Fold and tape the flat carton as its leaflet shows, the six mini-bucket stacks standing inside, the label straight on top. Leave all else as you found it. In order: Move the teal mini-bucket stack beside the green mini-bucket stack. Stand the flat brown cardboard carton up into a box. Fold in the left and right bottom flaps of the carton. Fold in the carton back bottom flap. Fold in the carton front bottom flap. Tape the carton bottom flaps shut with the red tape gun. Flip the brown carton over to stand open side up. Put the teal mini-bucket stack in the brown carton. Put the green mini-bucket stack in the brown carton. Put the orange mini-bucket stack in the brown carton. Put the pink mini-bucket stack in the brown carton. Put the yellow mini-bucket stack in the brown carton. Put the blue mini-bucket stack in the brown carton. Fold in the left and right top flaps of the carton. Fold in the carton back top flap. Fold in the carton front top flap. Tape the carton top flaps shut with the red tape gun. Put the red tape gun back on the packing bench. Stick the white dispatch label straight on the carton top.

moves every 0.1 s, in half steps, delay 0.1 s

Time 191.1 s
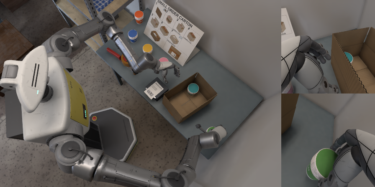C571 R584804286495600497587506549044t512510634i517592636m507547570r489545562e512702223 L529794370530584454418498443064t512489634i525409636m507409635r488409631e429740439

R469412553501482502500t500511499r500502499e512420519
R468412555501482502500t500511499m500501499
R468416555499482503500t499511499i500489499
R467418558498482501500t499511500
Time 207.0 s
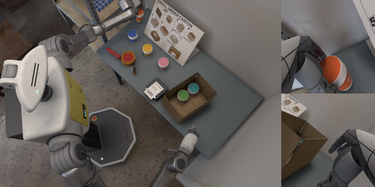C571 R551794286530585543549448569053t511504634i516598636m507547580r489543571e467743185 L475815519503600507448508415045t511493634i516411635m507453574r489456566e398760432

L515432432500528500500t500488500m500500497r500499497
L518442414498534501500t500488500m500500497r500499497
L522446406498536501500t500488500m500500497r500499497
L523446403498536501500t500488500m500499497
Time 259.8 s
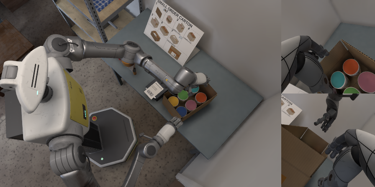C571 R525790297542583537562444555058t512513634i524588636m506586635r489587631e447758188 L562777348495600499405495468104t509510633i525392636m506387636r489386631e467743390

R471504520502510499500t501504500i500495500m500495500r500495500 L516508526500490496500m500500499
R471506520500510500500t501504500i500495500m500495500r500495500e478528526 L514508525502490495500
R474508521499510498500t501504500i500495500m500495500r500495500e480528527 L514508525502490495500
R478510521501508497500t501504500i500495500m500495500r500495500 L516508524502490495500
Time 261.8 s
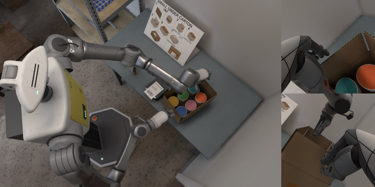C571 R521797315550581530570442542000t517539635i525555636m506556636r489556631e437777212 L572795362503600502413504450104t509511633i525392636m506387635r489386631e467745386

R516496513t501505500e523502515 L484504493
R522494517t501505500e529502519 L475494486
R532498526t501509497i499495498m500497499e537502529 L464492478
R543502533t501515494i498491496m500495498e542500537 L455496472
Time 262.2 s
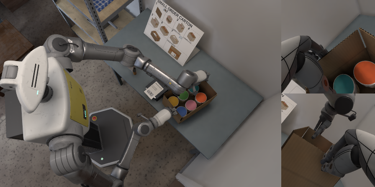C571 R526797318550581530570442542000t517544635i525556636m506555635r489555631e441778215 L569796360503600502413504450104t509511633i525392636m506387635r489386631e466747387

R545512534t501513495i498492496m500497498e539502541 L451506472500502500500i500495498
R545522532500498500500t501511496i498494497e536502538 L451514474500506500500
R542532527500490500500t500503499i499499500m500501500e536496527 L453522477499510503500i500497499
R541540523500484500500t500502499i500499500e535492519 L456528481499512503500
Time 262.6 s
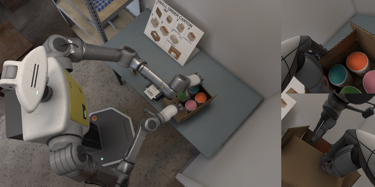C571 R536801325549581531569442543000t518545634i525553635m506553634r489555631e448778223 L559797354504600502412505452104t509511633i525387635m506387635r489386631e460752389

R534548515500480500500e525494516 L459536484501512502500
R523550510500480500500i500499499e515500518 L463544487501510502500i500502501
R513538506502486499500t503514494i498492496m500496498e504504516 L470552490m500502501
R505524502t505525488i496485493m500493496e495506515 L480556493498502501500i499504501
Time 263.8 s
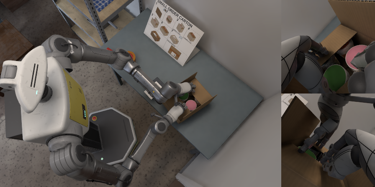C571 R542812329544581539562441553000t518547631i527557636m506551633r489555631e453778228 L550813349504600502409505460104t509511632i525387635m507386635r489386631e451761389

L496506501499500503500m500506501
R497496503
L496504501
Ri500499499
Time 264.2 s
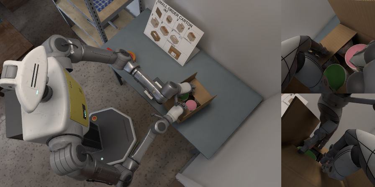C571 R542812329544581539562441553000t518544632i526556636m506553635r489555631e453778227 L550814349503600502408504460104t509510633i525387635m507388636r489386631e451761389

Rt501506498i499495498m500498499
Rt503516494i497490496m500495498 L498498501500500500500
Rt501508498i498495498m500498499
Rt500498501i499500500m500501500
Lm500502500
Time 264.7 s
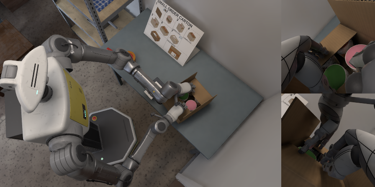C571 R542812329544581539562441553000t518547631i526555636m506552634r489555631e453778227 L550813349503600502408504460104t509509633i525387635m507389636r489386631e451761389

Ri500499500 Lm500501500
L498498501t500500499
hold
Lt500501499m500499500
Lm500498499
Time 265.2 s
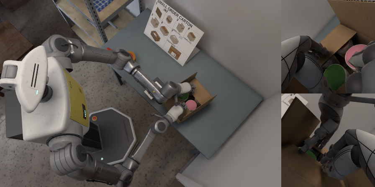C571 R542812329544581539562441553000t518545632i526556636m506554634r489555631e453778227 L549813349503600502408504460104t509510633i525387635m507390636r489386631e451761389

R496496495t500501500i499498499 L498502501t500498501i500501500r500501500
R491490482 L499506503500498500500t500501500i500498499m500495498r500498499
R478484466498498501500 L498508501500496500500t500498501i500501500m500499500r500501500
R458486452496494501500 L498508501t500502500i500497499m499495499r500497499
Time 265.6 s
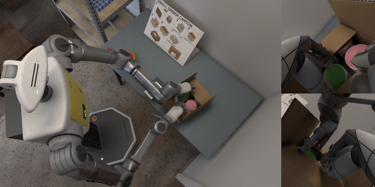C571 R541811328544581538562441553000t518545632i526556636m506554634r489555631e452777225 L550813349503600502408503460104t509510633i525388635m507389635r489387631e451761389

R442492443494490502500 L497508499500496500500t500498500i500501501m499498501r500501501
R438494440493490505500 Lt500502499i500497499m499495499r500497499
R447492441493488505500 L498506501498496501500t500501500i499500500m500497500r499500500
R475486441491482505500 L500506500498496501500t499505498i500496497m500494497r500496497
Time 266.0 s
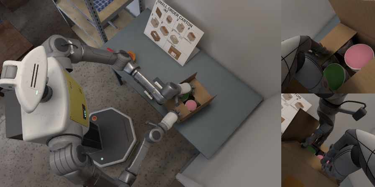C571 R531809316541583538560445558000t518545632i525556636m506554635r489555631e450771209 L549814349503600502409503458104t509510633i525386634m506385634r489385631e451761388

R503482441488478509500t500501500 L500506500500496500500t500498501i500501501m500499501r500502501
R530476439485476510500 L500506500500496500500t500501500i500498499m500497499r500498499
R546472437483474511500i500497499 L498506501498496501500t500500499i500498499m500497499r500498499
R554470439483474511500 L498506501498496501500t500504496i500494496m500493495r500494496
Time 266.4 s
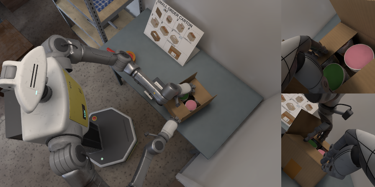C571 R530806303531588536553453571000t518545633i525556636m506554635r489555631e461755192 L550815348502600502410503456104t508512632i525385633m506383634r489384630e452761387

R555470449485474510500i499497499 L498506501t500499499i500499499m500498499r500499500
R562470472487476509500t500501500 L498506501500496500500t500502498i500497499m500495498r500498499
R569474497488480509500 L496508500t500502498i500498498m500496498r500498499
R577476522488482509500 L498510501498496501500t499506496i500494495m500492495r500493495
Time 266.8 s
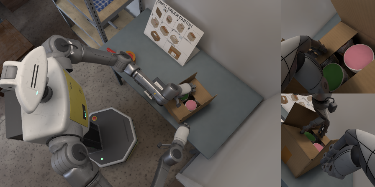C571 R541801292519593530541464584000t518545633i526555636m506554635r489555631e481729188 L550815348502600502411502454104t508514630i525381631m507379630r489380628e452761386

R579478538488484509500 L498510501498496501500t500503498i500498498m500496498r500497498
R579480544490486506500e584446590 L497510499498496501500t499506498i500495498m500494497r500496497
R577480545489486504500e571460595 L496510500498496501500t499506498i500497499
R574480547489484504500e563466602 L496510500499496503500t499511496i500494496m500493495r500494496
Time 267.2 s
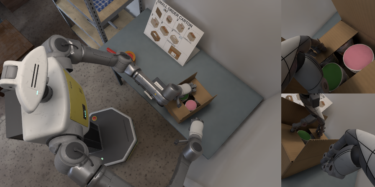C571 R558797299510596525532473591000t518545633i525556636m506554635r489555631e500714203 L550816348501600501412501452104t508518627i525377628m506373627r489376625e452761385

R561482547491486505500e551474598 L496512500501496502500t499513491i500492493m500490492r500492494
R525488544 L496510500500496500500t499512488i500490491m500489489r500490492
R494492539497498499500 L496510501t499511487i500490491m500488488r500491491
R479490534 Li500491492m500495494
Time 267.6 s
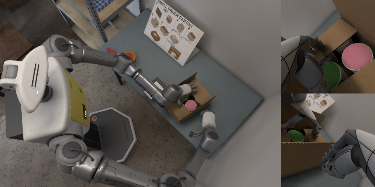C571 R570795308504598520524479595000t518545633i525556636m506554635r489555631e510709220 L550817348499600500413499450104t507525626i525368621m506363619r489367618e453761383

R472488534 L496506500500500500500t499513487m500500501
R468494545 L496508501t499515485m500504504
R465502554502500499500 L496510501t499516484i500501501r500499500
R465516554512496498500 L497514503t499516483i500502502m500504503
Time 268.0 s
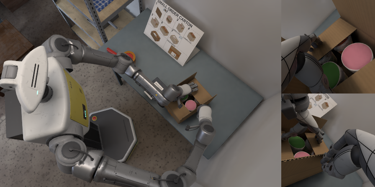C571 R565793316505598520524479595000t518545633i525555636m506554635r489555631e511707223 L550818347499600500413499450104t507528622i525359613m506358613r489361612e453761383

R468526545522490496500 L497514503t499515484m500504504
R475530531526484496500 Lt499513484m500504504
R483530522528480496500 Lt499512485i500502501m500505505
R487530516530478495500i501500500 Lt500510486
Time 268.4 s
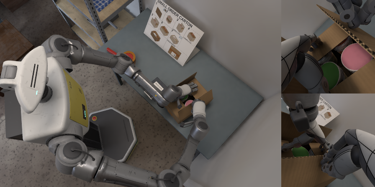C571 R559797325506594532517467593000t517543633i525553635m506554635r489555631e507720223 L550818347500600501413501450104t506537616i525360615m506359614r489360612e452761383

R490532513529478497500i501501500 Lt500509487m501506504
R490532508529478497500 Lt500508489i500499500
R481532501527478498500t500502499 Lt500499500i500500501m500503502
R463534488523480500500 Lt499494504i500503501m500504501
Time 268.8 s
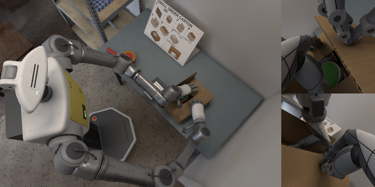C571 R557802328500585552501448585000t518544633i526555635m506554635r489555631e502736229 L550819348500600501413500450104t506540614i525362616m507359615r489360612e452761383

R447534480520484501500 Lt499490507i500505503m500505502
R438534472511490500500t500503499i499497499m500499500 Lt499490506
R437534475504494500500t503513495i497490496m500495498 Lt499492506m500505503
R452532480t505524489i495483492m500492496 Lt499494504m500504503
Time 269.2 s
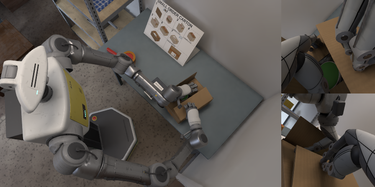C571 R548807325494577563492436577000t518547632i526556636m506554635r489555631e496744229 L550819347499600501413500450104t506537616i525364617m507360615r489360612e452761383

R469528486t505526487i494480491m499491495 Lt499497502i500501500m500503502
R484518493t505523488m499491495r500498500 Lt499498501i499500500
Rt501518492i492483493m499492497r500496500 Lt499499501i500499500m500502502
Rt500512496i493483494m500494498 Lt500499501i500499500
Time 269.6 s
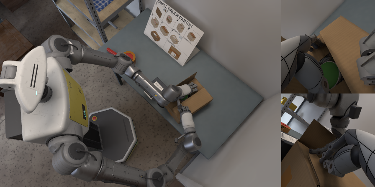C571 R541812322493576564491435576000t519553630i528556636m505553634r489555631e493747225 L549819347499600500413500450104t506536617i525364617m507360615r489360612e452761383

Rt500507498i496485495m500496499 Li500499499
Rt499503499i500486495m501498499 Lt500499500
Rt499499500i501488496m501499500 Lm500501501
R497506499t499499500 Li500499500
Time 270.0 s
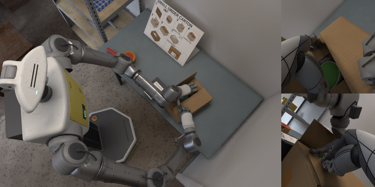C571 R541812322493576564491435576000t519551632i527557637m506552635r489551631e493747225 L549819347500600501413500450104t506537616i525363616m507361615r489360612e452761383

R497510499t499500500 Lt499500500
R497512499t499500500
R497514499t499500500
hold
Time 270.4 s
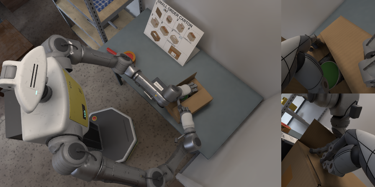C571 R541812322493576564491435576000t519551632i527557636m507552635r489551631e493747226 L549819347499600501413500450104t506537616i525362616m507360615r489360612e452761382

hold
L497486503
R497516499 L497460503t500498502i500502502r500502502
L499428503t500495504i500506505m500505504r500506505e514484518
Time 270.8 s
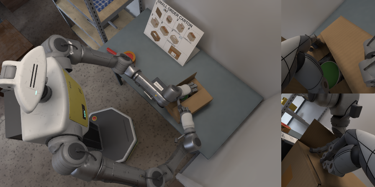C571 R541812322493576564491435576000t519551632i527557636m507552635r489551631e493747226 L549818347499600500413500450104t506537616i525362616m507360615r489360612e452761383

Rt499499501 L501404502t501492508i500509508m500507507r500509508e521478522
R496514500 L499404503500504500500t501489508i500511509m500510509r500511509e519478521
L497416503499508498500t501489506i500511508m500511509r500511509e511482524
Rt499499500 L492442507496518495500t501489504i500511507m500511508r500511508e497490537
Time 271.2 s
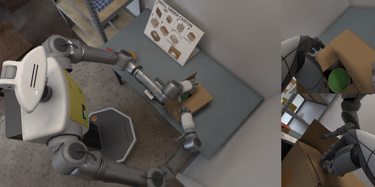C571 R542812321493576565491435576000t519551632i528557637m507553635r489551631e493747225 L549800347500600500413500451104t507529624i525370624m507367622r489369620e455758387

Rt499499500 L487464509495528491500i500511507m500511508r500511507e481498550
Rt499499500 L485478510493534488500i500511507m500511507r500511506e472500556
Rt499499501 L483484511493534488500t500498500i500505503m500511505r500506503
L483486511493534488500t500497501i500505502m500506503r500506502
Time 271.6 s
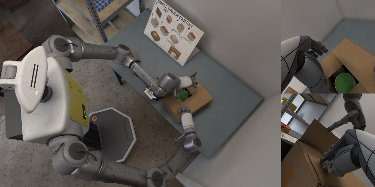C571 R542812322493576564491435576000t519551632i528557637m507553635r489551631e493747225 L547791349506600496405504468104t508517630i525383633m507381632r489383629e451757397

L485486510493534488500t501494504i500503501m500504501r500503501
Rt499499500 L485486510491534488500t500496503
Rt499499500 L485486510491534488500t501495502
Rt499499500 L483486511491534488500t500498500i500498499m500501500
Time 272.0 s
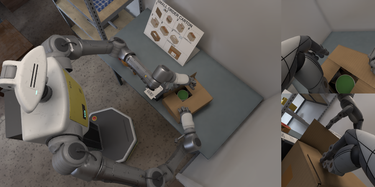C571 R542812321493576565491435576000t519552632i528557637m507553635r489551631e493747226 L544788350513599489401512492104t508513632i525391636m507388635r489388631e444757409

Rt499499500 L483484511493534488500t500488503i500504501m500504501
L483486511493534488500t500475505i500511503m500507501
Rt499499501 L485488510491536488500t500500501i500496499m500499500
L485488510492536490500
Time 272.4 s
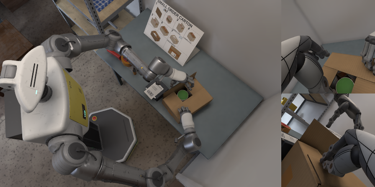C571 R541812322493576564491435576000t519551632i527557637m507553635r489551631e493747226 L540785351518597481404521516091t510502635i524397638m507392636r489388632e438754420

L487486509492534490500
Rt499499500 L487496509492530490500
Rt499499500 L488510509494526490500
Rt499499500 L494528507495516493500
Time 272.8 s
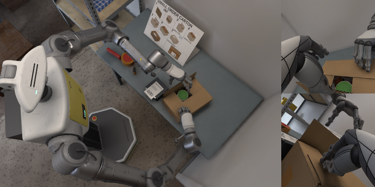C571 R542812321493576564491435576000t519551632i528557637m507553635r489551631e493747225 L537783353520594472413530538103t509508634i524389635m507389635r489388632e435746430

Rt499499501 L500540500t500498500m500502500r500501500
L506528489t500497501i500499500m500501500r500502500
L513506478t500492502i500503501m500503500r500505500
Rt499499500 L519502465t500497500i500501500m500503500r500502500
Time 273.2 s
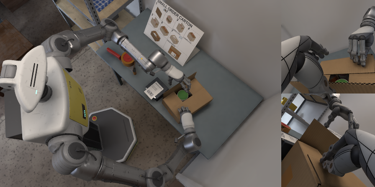C571 R542812321493576564491435576000t519551632i528557637m507553635r489551631e493747225 L537789352521593469416533544101t509507634i524389635m507390635r489389632e434747430

Rt499499500 L523510455t501496500i500504500m500505500r500504500e535512463
Rt499499500 L523524455t500503499i501506499m500505500r500504500
L520536458500500500500t500502500i501505499m500506500r500506500
Rt499499501 L516548464503500501500m500505500r500508500
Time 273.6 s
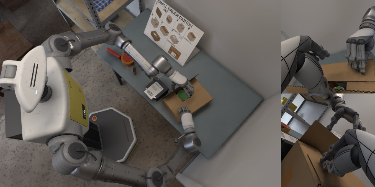C571 R541812322493576564491435576000t519551632i528557637m507553635r489551631e493747225 L542791344520593469416533544096t509508633i524396637m507394635r489394632e440749423

L513556472508500503500i500504499m500505500r500505500
L508552477516498509500t501495501i500503499m500505500r500504500
Rt499499500 L507546480523498515500t501494502i500503500m500505500r500505500
Rt499499500 L508548482528498517500i500504500m500505500
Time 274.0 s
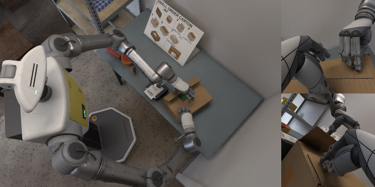C571 R541812321493576564491435576000t519551632i528557637m507553635r489551631e493747225 L545801339515596476415525546099t508517631i525402636m507401635r489401631e446751416

Rt499499500 L507552484527498515500t501487504m500501500
L503546490519500510500t501475506i499510500m500503500
Rt499499501 L501540497513500506500t501471507i499510500m500504500r500499500
L499526503t501464505i499514499m500508499
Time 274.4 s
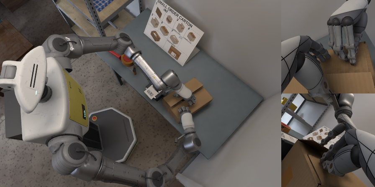C571 R541812321493576564491435576000t519551632i528557637m507553635r489551631e493747226 L546809336503600495413505550091t508513632i525407636m507405635r489405631e455748407

Lt501460503i499513499m500509499
Rt499499500 L501510502t501466499i500509499m500506499r500499500
Rt499499500 Lt501472498i500502500m500502500
Rt499499500 Lt500481497i500496500m500498500
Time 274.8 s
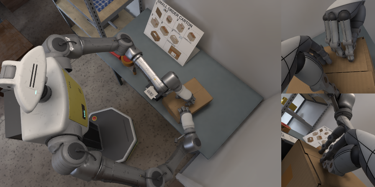C571 R541812321493576564491435576000t519551632i528557637m507553635r489551631e493747226 L546811337501600499413501549058t511492637i524423635m507414634r489404631e456748406

R496516500t499499500 Lt499507497i501481501m500490501
Lt499510497
Rt499499501 Lt499510497
Lt499508498
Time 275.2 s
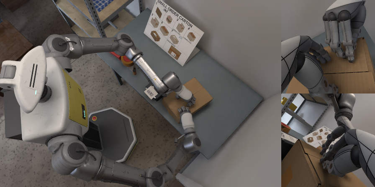C571 R541812322493576564491435576000t519551631i527557637m507553635r489551631e493748226 L546811336501600498413502550066t512490634i524408636m507406635r489404631e457748405

Rt499499501 Lt499507499
L495512504
Rt499499500
Rt499499500 L493514505t499506501
Rt499499500 L493516505
